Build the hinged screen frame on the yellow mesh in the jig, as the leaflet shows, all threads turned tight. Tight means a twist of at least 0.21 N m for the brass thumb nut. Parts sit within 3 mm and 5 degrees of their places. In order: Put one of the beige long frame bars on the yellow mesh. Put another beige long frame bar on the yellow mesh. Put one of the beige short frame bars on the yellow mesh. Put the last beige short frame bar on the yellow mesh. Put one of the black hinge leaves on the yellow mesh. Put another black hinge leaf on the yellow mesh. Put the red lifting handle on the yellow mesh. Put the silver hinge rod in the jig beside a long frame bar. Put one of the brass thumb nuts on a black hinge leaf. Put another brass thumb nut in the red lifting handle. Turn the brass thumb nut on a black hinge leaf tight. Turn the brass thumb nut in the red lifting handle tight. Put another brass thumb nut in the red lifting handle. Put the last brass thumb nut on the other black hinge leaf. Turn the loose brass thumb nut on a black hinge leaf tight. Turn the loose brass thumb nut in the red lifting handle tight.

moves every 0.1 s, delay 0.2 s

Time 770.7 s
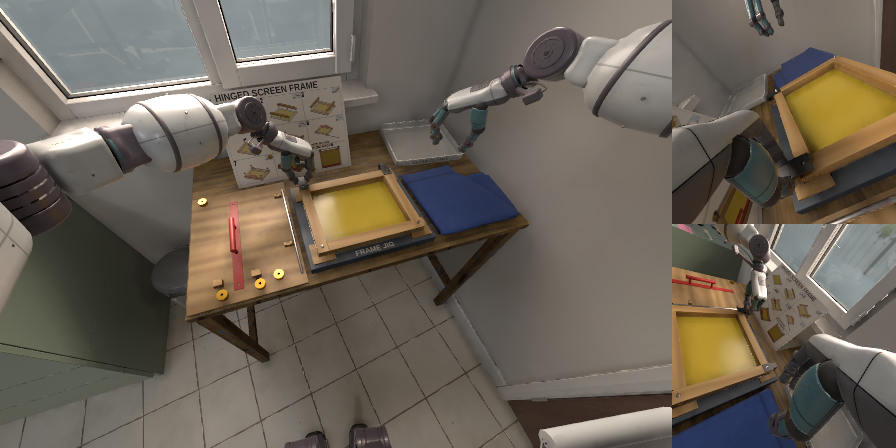C554 R580602396500600500418500557050t522523653i530593655m506593654e657536286 L473641400500600494406498466005t522460653i524425655m509444578e386560308 E492554

hold
L500500498
hold
L501500499
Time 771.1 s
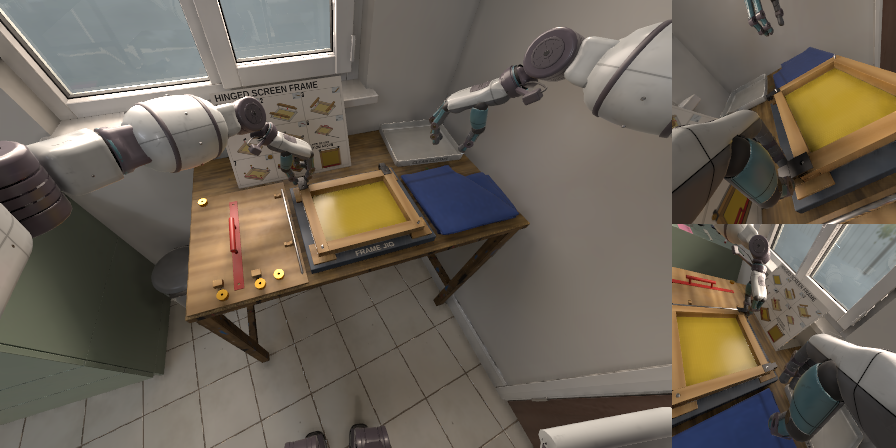C554 R580602396500600500418500557050t522523653i530593655m506593654e657536286 L473641400500600494406498467005t522460653i524425655m509444578e385561307 E492554

L502500501
hold
L500501501
hold
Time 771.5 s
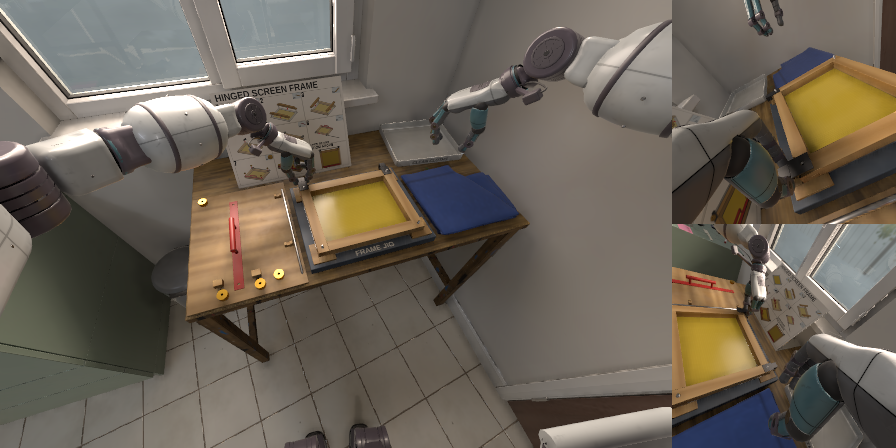C554 R580602396500600500418500557050t522523653i530593655m506593654e657536286 L474641399500600494406498466005t522460653i524425655m509444578e385561307 E492554

L499502500
L499502500
L500504500
L500504500
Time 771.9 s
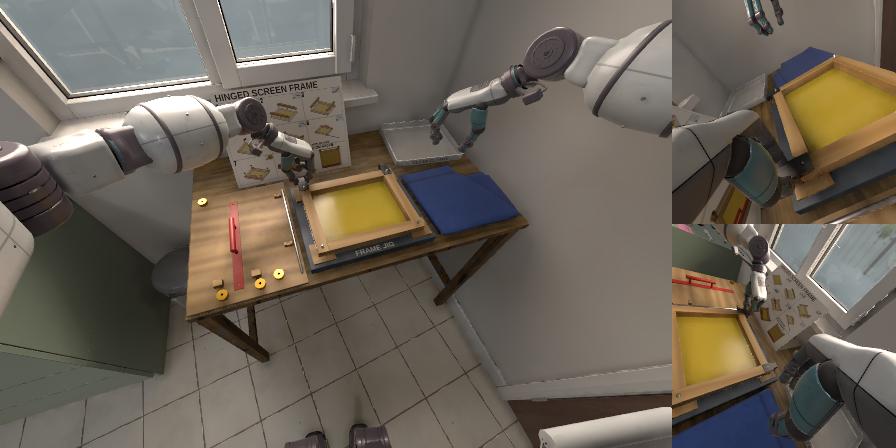C554 R580602396500600500418500557050t522523653i530593655m506593654e657536286 L473642400500600494406498467005t522460653i524425655m509444578e386561307 E492554

L500505500e501499501
hold
hold
hold
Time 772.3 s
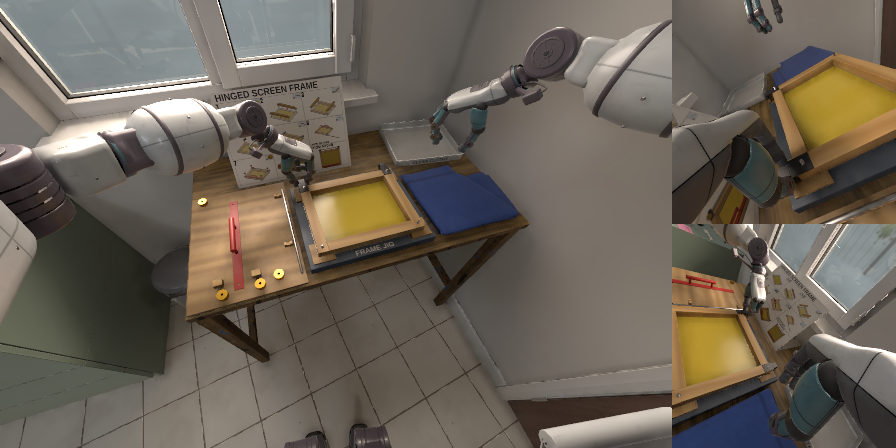C554 R580602396500600500418500557050t522523653i530593655m506593654e657536286 L473644399500600494406498467005t522459652i524425655m509444578e386562307 E492554

L500501500t501491498i501510497
Lt500497499i500503499
Lt500501500i500499500
hold
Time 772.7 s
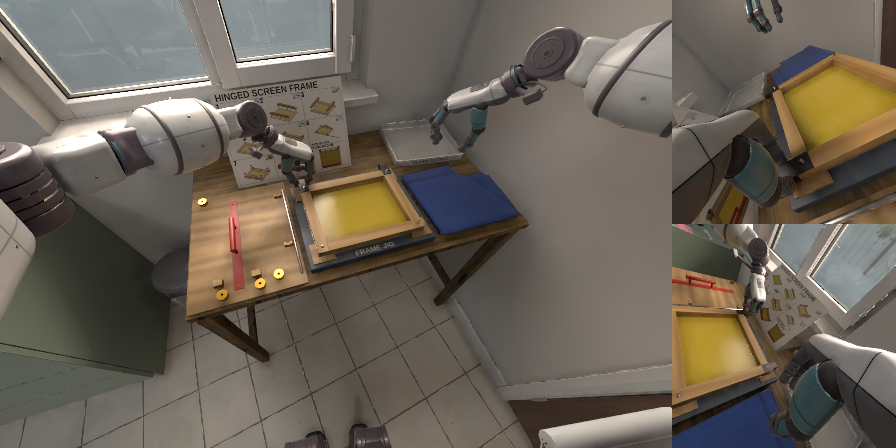C554 R580602396500600500418500557050t522523653i530593655m506593654e657536286 L473644400500600494406498467005t522460653i524425655m509444578e386561308 E492554

Lt500501500i500499500
hold
Lt501503500i500497500
Lt500507500i499492499m500502503
Li499492500m500500505
Li499495500m500500507
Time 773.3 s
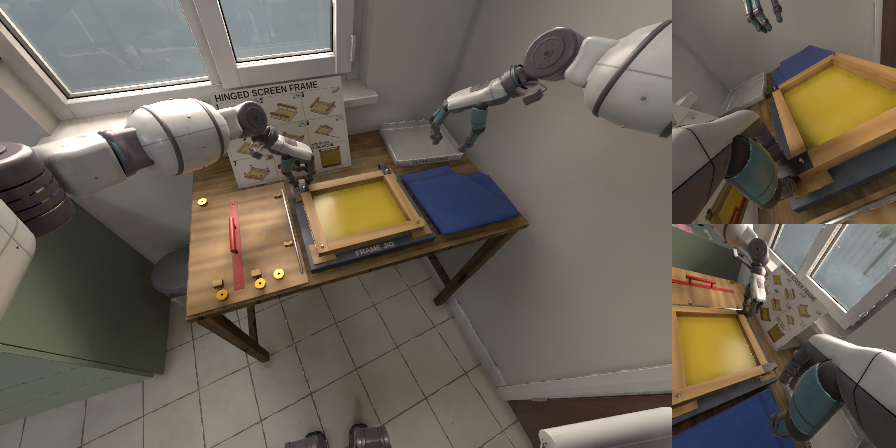C554 R580602396500600500418500557050t522523653i530593655m506593654e657536286 L473644399500600494406498467008t522462653i524423655m509444578e386561308 E492554

Lm500500507
Lm499500507
L500499500
hold
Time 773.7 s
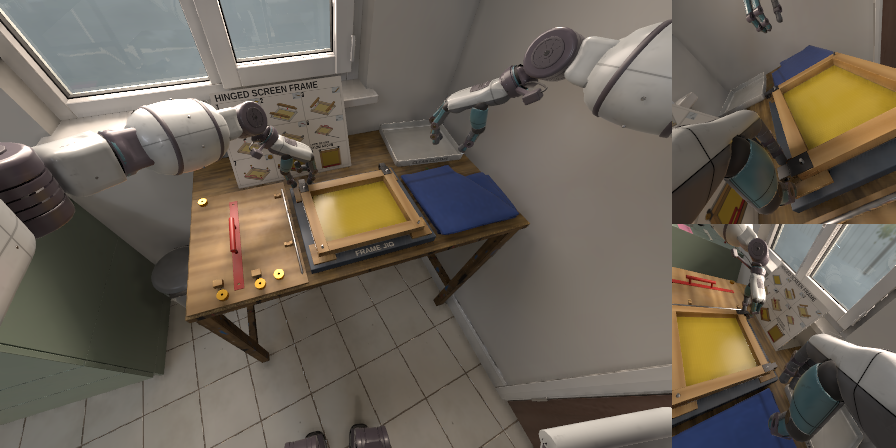C554 R580602396500600500418500557050t522523653i530593655m506593654e657536286 L473644400500600494406498467018t522468653i523415655m509445586e386561308 E492554

L500498500m500500502
L500491500
L500482500i500501500m500500502
L500473500m500501502
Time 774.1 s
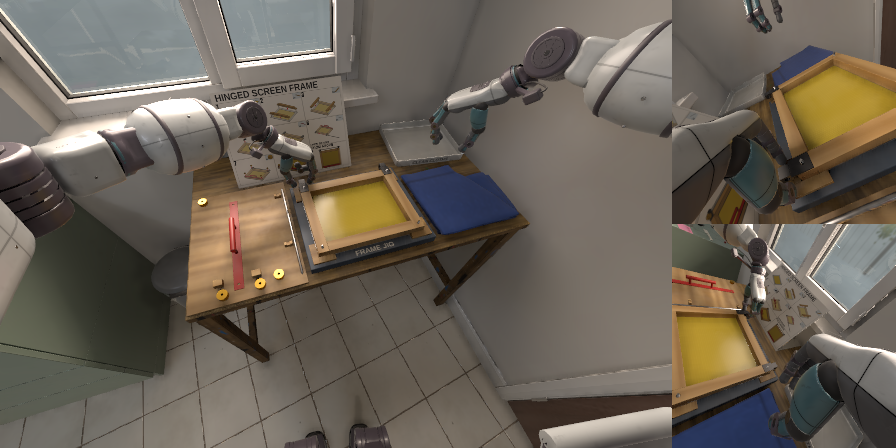C554 R580602396500600500418500557050t522523653i530593655m506593654e657536286 L473644399500600494406498467018t522468653i523415655m508445590e386561308 E492554

L500470500e495483500
L500469501e496482501
L500473500e496485500
L500484500e498492500
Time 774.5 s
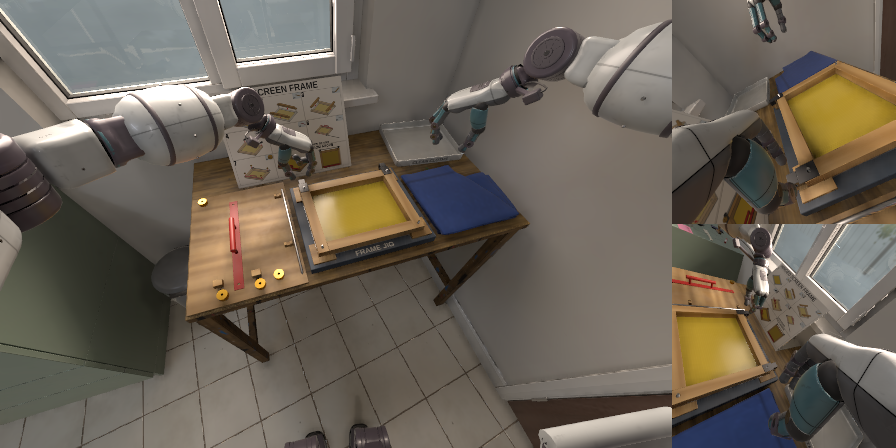C554 R580602396500600500418500557050t522523653i530593655m506593654e657536286 L473634400500600494406498466017t522468653i523416655m508446593e384556307 E492554

hold
hold
L500500500
Lt499500501
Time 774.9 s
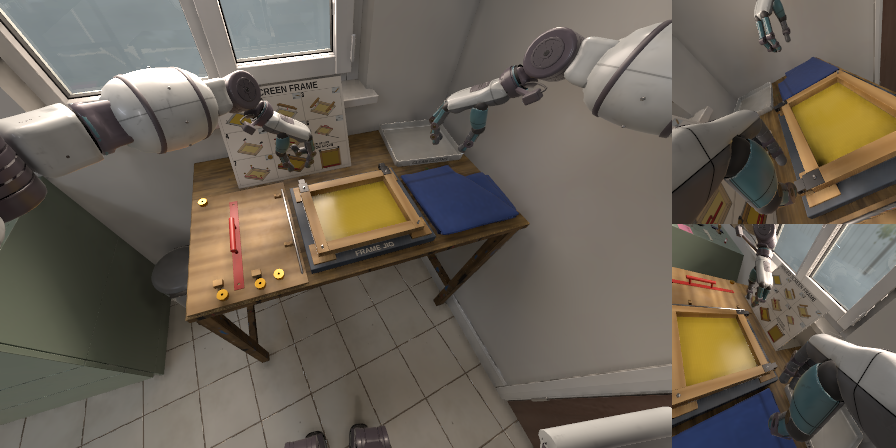C554 R580602396500600500418500557050t522523653i530593655m506593654e657536286 L473627400500600494406498466017t522468653i523416655m508446593e383552308 E492554

Lt499505502i500493502m500500505
Lt499518503i500483502m499497523
Lt500529502i503467501m498471550
Lt501538498i507468499m500434554
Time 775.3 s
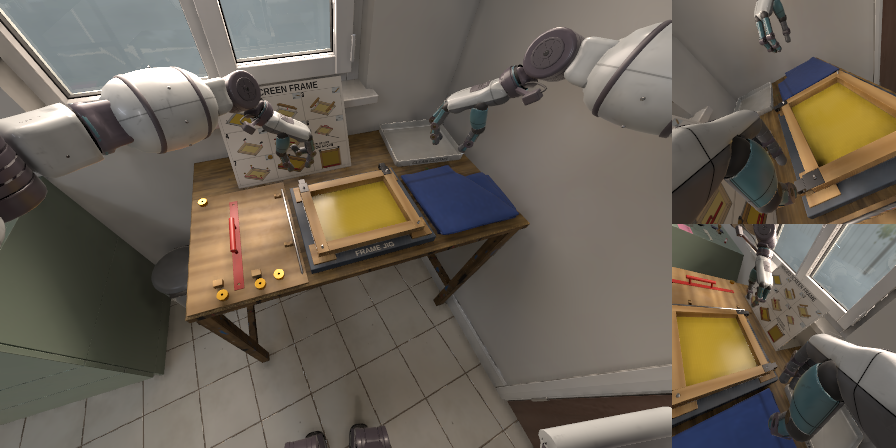C554 R580602396500600500418500557050t522523653i530593655m506593654e657536286 L473627400500600494406498466019t521469654i523414655m508446594e383552307 E492554

Lt501529496i507477497m500436535
Li508487497m502455511
Lm502480500
hold
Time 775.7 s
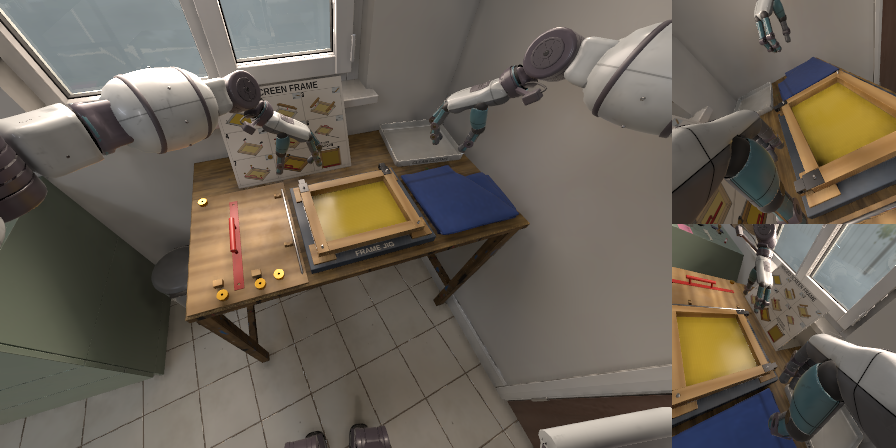C554 R580602396500600500418500557050t522523653i530593655m506593654e657536286 L473627400500600494406498466110t522511653i529377656m507383655e383552307 E492554

L500498500
L500488500
L499476499t500494502i500502501m500501500
L490473489t500491502i500505501m500505500
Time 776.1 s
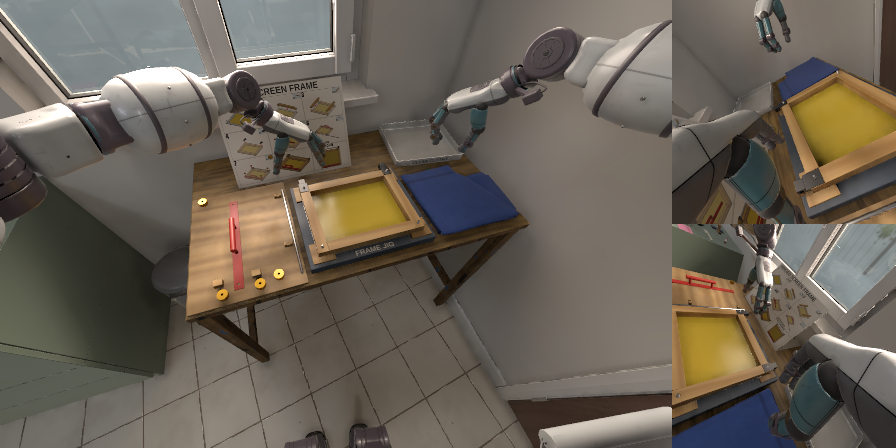C554 R580602396500600500418500557050t522523653i530593655m506593654e657536286 L473626399500600494406498466119t522514652i534371654m509370655e383552307 E492554

L479479477501501500500t500488501i500508501m500508500e472486481
L469487466t500488500i500510500m500510500e462489471
L464493461501502499500t499491500i500510500m500511500e459493465
L461499457t499491500i500510500m500511500e460497461
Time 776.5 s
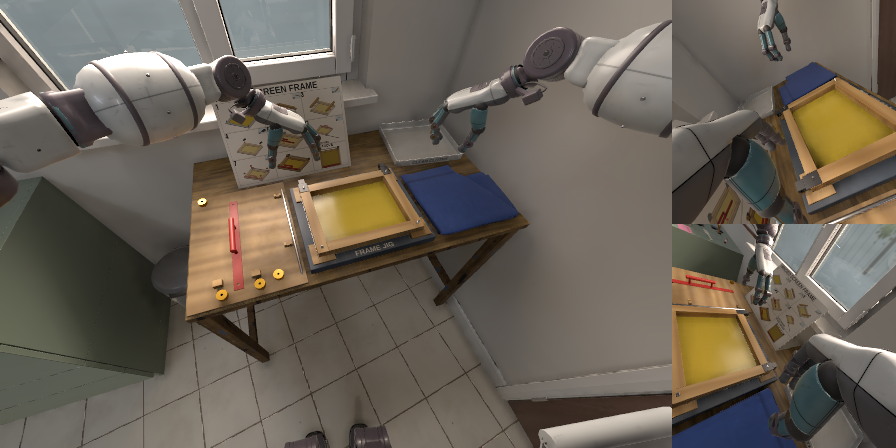C554 R580602396500600500418500557050t522523653i530593655m506593654e657536286 L468616393500600495406498467105t522503654i533378655m509377655e372546300 E492554

L461500458500502500500t500491500i500510500m500511500e462498459
L462499458t500490500i500510500m500511500e464498457
L463502457500501500500t500491500i500510500m500511500e467499457
L462504458500501500500t500491500i500510500m500511500e469499455
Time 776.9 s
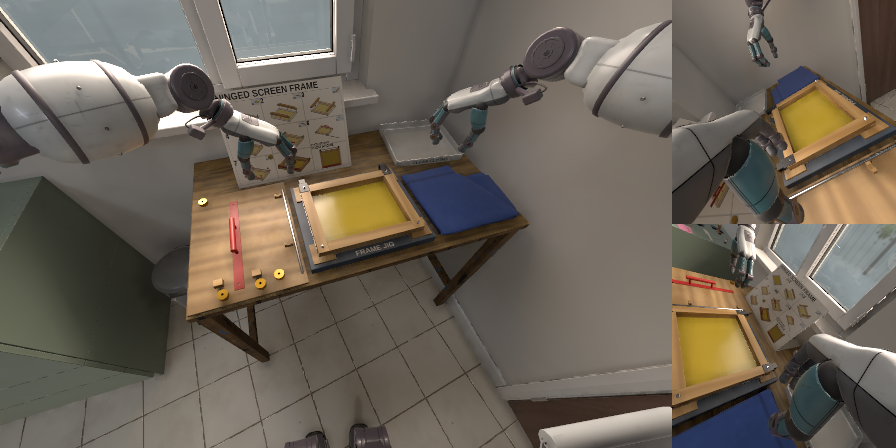C554 R580602396500600500418500557050t522523653i530593655m506593654e657536286 L452615376500600497405499469080t521491654i533392655m509391655e356545283 E492554

L462509459500502500500t500492500i500511500m500511500e472500455
L464519461500502500500t500492500i500511500m500511500
L469527466t500491500i500511500m500511500
L477536475500501500500t500491500i500506500m500507500
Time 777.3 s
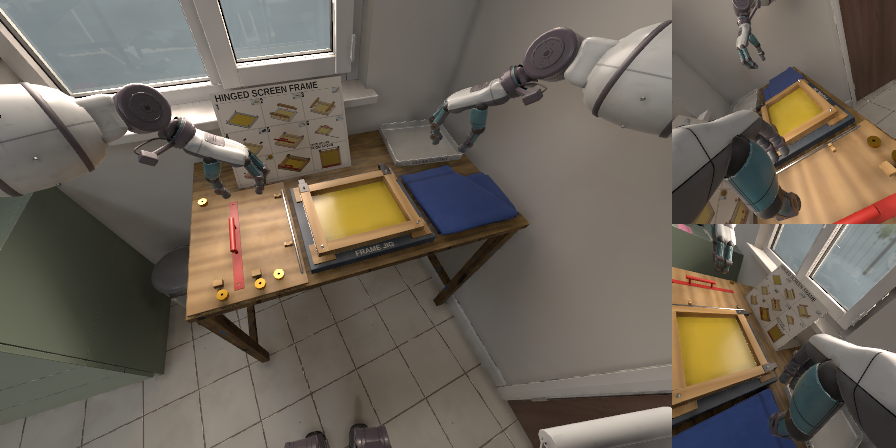C554 R580602396500600500418500557050t522523653i530593655m506593654e657536286 L438617361500600498404499471058t521482654i533403655m509403655e346544269 E492554

L486540485500501501500t500491500i500506500m500505500
L493536493500501501500t500496500i500504500m500504500e500510497
L498527498t500500499i500502500m500501500e502507502
L500515500t500496499i500504499m500503499e501504501
